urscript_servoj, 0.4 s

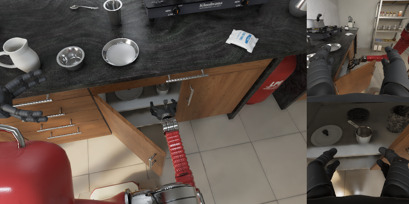R joints 9 15 -1 90 10 -31 97, 600 -347 97, 81 -4 -58, -5 -100 0, 102, tips 18 -59 147, 18 59 147, -18 59 147, -18 -58 147. L joints 36 27 -3 124 -75 74 -126, 462 80 569, 8 -99 -7, -100 -8 0, 126, tips 18 74 147, 18 -74 147, -18 -74 147, -18 74 147. Torso joints 245. Camera 88 -201 1094, 47 -9 -88, -19 -98 0
servoj([0.1525, 0.2634, -0.0152, 1.5663, 0.1678, -0.5455, 1.6906]) # right
rq_move(49) # right
set_thumb([0.018, -0.059, 0.147]) # right
set_index([0.018, 0.059, 0.147]) # right
set_middle([-0.018, 0.059, 0.147]) # right
set_ring([-0.018, -0.058, 0.147]) # right
servoj([0.6232, 0.4664, -0.0578, 2.1560, -1.3090, 1.2859, -2.1935]) # left
rq_move(0) # left
set_thumb([0.018, 0.074, 0.147]) # left
set_index([0.018, -0.074, 0.147]) # left
set_middle([-0.018, -0.074, 0.147]) # left
set_ring([-0.018, 0.074, 0.147]) # left
set_torso([0.245])

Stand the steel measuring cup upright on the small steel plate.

servoj([0.1646, 0.1496, 0.1121, 1.6340, 0.2344, -0.5931, 1.4768]) # right
set_thumb([0.018, -0.058, 0.147]) # right
set_middle([-0.018, 0.059, 0.148]) # right
set_ring([-0.018, -0.059, 0.147]) # right
servoj([0.6748, 0.5295, -0.0785, 2.2012, -1.2788, 1.2274, -2.1636]) # left
set_torso([0.213])
